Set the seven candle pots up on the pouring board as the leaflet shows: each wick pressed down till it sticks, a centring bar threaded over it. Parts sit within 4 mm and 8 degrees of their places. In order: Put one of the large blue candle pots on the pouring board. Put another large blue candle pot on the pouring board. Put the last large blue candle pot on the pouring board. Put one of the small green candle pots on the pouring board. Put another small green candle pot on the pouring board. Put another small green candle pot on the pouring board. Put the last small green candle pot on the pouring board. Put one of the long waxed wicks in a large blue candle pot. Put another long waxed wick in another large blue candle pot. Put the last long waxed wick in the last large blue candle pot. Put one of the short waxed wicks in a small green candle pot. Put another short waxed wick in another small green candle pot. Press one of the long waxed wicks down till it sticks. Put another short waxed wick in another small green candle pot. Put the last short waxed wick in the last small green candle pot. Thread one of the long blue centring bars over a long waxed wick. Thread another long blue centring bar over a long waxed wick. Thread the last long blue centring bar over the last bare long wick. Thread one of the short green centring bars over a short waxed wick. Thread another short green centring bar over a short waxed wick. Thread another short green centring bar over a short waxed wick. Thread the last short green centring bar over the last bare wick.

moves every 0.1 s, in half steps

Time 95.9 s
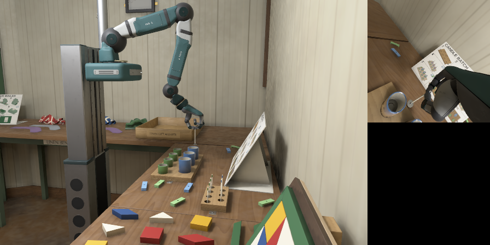C510 R514569595506600500600494506000t518538606i520551607m507545564e499431589

R487518560502482499500
R495510531i500497499
Rt500502499i500498499m500499501
R499500502m500499502
Rm500499502
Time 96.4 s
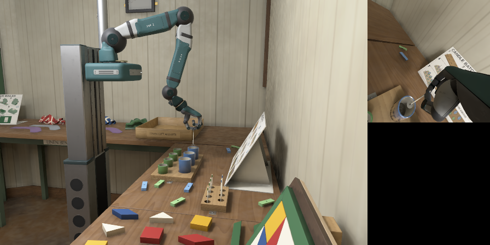C510 R513571601506600501599494512000t518538606i519551608m507544566e499434596

R499520502500498500500m500500502
R497552503499496498500
R494576502499496496500
R498584501
R498574501
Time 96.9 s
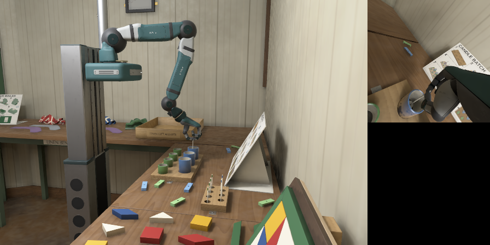C510 R513587602508600500599492514000t518538606i519551608m507544567e503449597

R498550499
R499526498500500500500t501503499
R502510499
hold
Rm500500501
hold
R500502500t501505498i501496498m499500500
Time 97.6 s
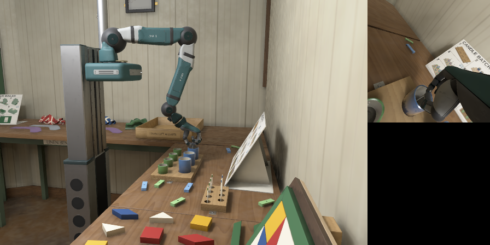C510 R513592602508600500599492514000t518538606i519551608m506544568e504456597

R500504500t501507497i501494497m500500498
R500506500t501507496i501493496m500500497
R500508500t501507496m500500497
hold
Rt501507497m500501498
R501504498
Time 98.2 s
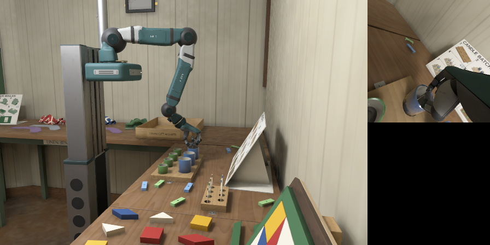C510 R513593602508600500599492514000t518539605i519551608m506545563e504457597

hold
hold
Rt500503499i501496498
Rt500499500i500499500
Rt500498500i500502500
Rt500495500i499505500
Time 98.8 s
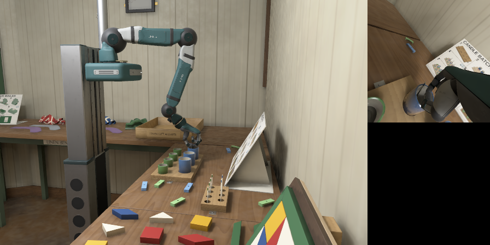C510 R513593602508600500599492514000t518538605i519552607m506545563e504458597

Rt499489501i498515500m500501503
Rt499492501m500499507
Ri499508500m500500506
Rm500500506
R500488500m500499505
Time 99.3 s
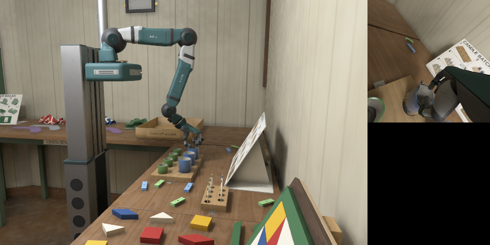C510 R513593601508600500599492514011t517529606i517565608m506545571e504458597

R500466500
R503448489500504500500
R505442467501510502500
R510450438501518502500
R516470409501526502500
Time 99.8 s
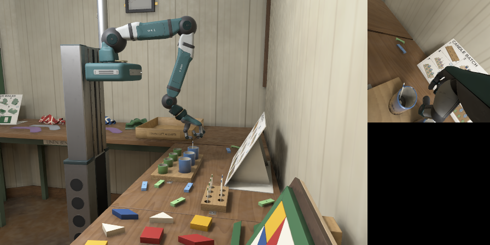C510 R514581593507600499600493504011t517529606i517565608m506543574e503445591

R519488392501532502500
R521496385501534502500
R521498385499532502500
R521500383499530502500
R521500383499530502500
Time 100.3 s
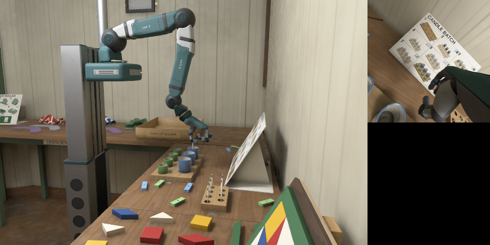C510 R520580565505600498597495476011t517529606i517565608m506543574e500442568

R520500381501528502500
R519500383501528502500
R519498383501526502500
R519498383501524502500
R517500384501522502500
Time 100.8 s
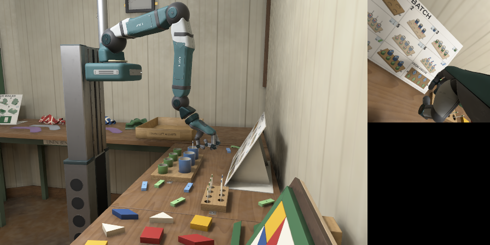C510 R525580536503600499589497454011t517529606i517565608m506543574e493440550

R517500384501522502500
R519498383500520500500
R519498383500518500500
R517500384501518502500
R517502386501516502500
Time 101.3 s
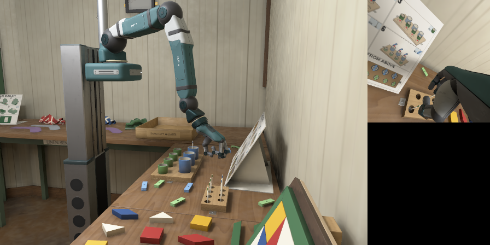C510 R530580507501600500580499439011t517529606i517565608m506543574e486442537

R517506386501516502500
R516518401500512500500
R510534424500510500500
R505534455
R502518480
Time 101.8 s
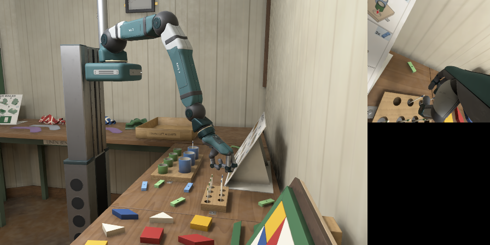C510 R534586488500600500574500433011t517529606i517565608m506543574e482453529

hold
hold
hold
R499518498t500502499i500498499
R499536498t501508497i501492497m500500498
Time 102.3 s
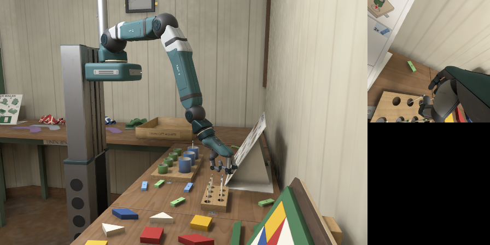C510 R533589487500600500574500433009t517530606i518564607m506543574e482455529

R500540500t501503499i501497499m499500500
R500530500t501509497i501492497m500500498
R500516500t500499501i500499501m500500501
R500504500t500504499i501494499m500500498
Rt499495503i499505503m500500502
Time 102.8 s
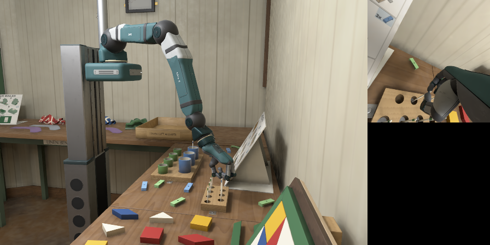C510 R534594487500600500574500433000t518537604i519557606m506543572e482461529

Ri499505502
Rt500502502i500497502
Rt500504500i500495500
Rt500504500i501495500
Rt500503500i501495500
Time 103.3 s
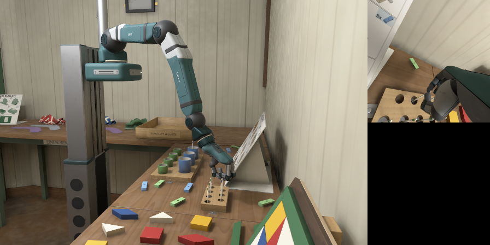C510 R534594487500600500574500433000t518537606i519556608m506543574e482461529

Ri501495500
hold
Rt500498499i500499499
Rt500501498i500497498m500500498
Rm500500497
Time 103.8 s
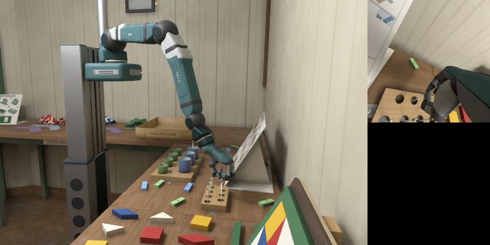C510 R534594487500600500574500433000t518537606i519552608m506543573e482461529

Rt501504498i501496498m500500497
Rm500500497
Rm500500497
Rm500500497
R500498500m500500497
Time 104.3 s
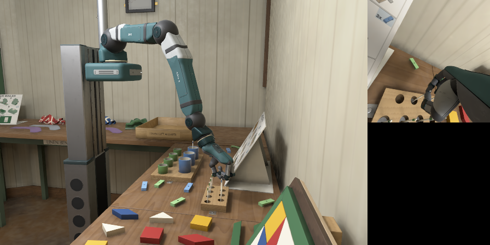C510 R534594487500600500574500433000t518538606i520551607m506543568e482461529

R500484500m500500497
R500466500
R500446500m500501498
R499432502
R496416514
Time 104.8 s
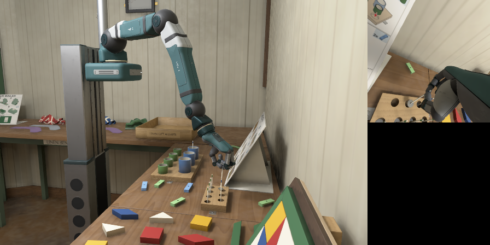C510 R533582488500600500574499433000t518538606i520551607m506544565e482451529

R492410534500496500500
R482428564500492500500
R474456592500490500500
R470480607500488500500
R469494612499486498500
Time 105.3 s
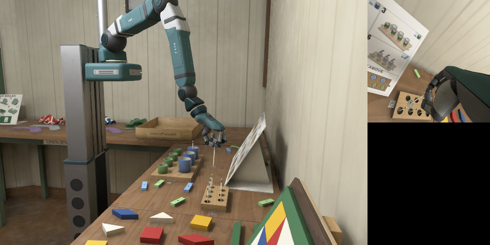C510 R528568507502600499579498439000t518538606i520551607m506544565e482432536

R467500612499484498500
R468502614500482500500
R470502614500482500500
R470502614499480498500
R470502614499480498500
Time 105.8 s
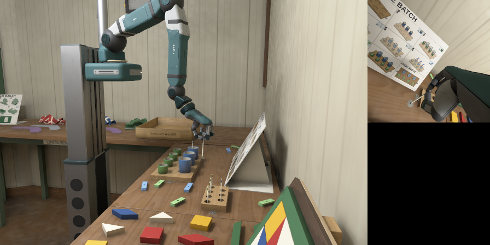C510 R519568536503600498588496453000t518538606i520551607m506544565e488429547

R468500614499478498500
R470500614499476498500
R470502614502474499500
R469504616502474499500
R469506612501472498500
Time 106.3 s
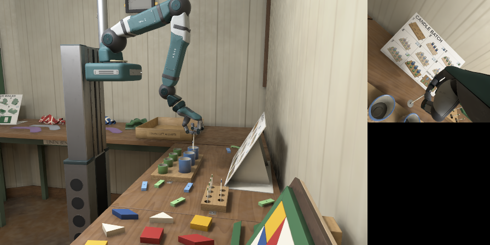C510 R511569564505600498596495473000t518538606i520551607m506544565e495430562

R475512596499474498500
R481518575499480498500
R488516543502488499500
hold
hold
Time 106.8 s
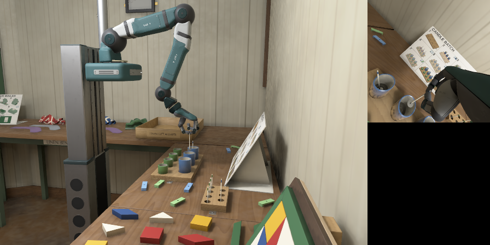C510 R507572576506600499599494485000t518538606i520551607m506544565e500436573

R501500502
hold
hold
R499534502500498500500
R499568502498496501500
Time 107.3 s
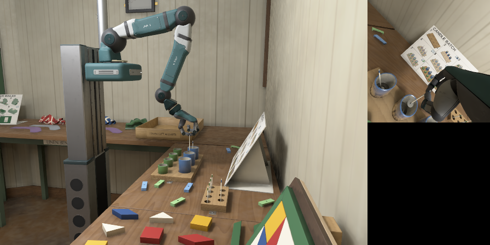C510 R507576577506600499599494486000t518538606i520551607m506544565e500438574

R499586502
R500582500
R498562501
R498538499500500500500
R500516500
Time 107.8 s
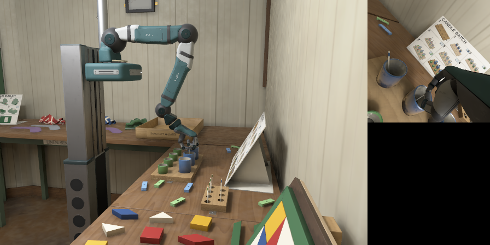C510 R507592577506600498599494487000t518538606i520551607m506544565e503457574

R500506500
hold
hold
R500502500t501505498i500495497
R500504500t501507497i500494496m500500499
R500506500i501494497
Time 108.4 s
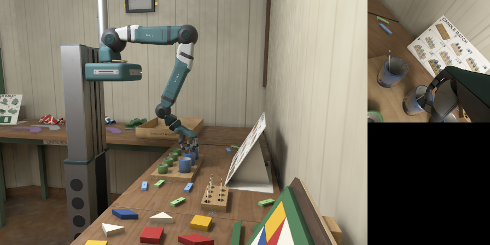C510 R507592577506600498599494487000t518538605i519551607m506544564e504458574

R500508500m500501499
hold
R499504498
hold
hold
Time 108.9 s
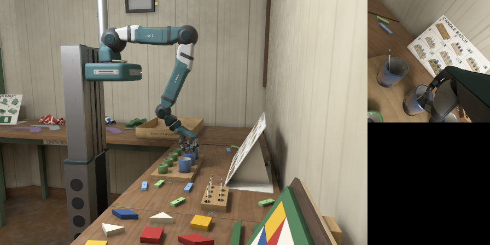C510 R507593577506600498599494487000t518539605i519551607m507545563e503458574

Rt501505498i501495497
Rt500502499i500498499
Rt500499500i500501500
Rt500496500i500503500
Rt500494501i499506500
Rt499489502i498515500m500499505
Ri498512500m500500506
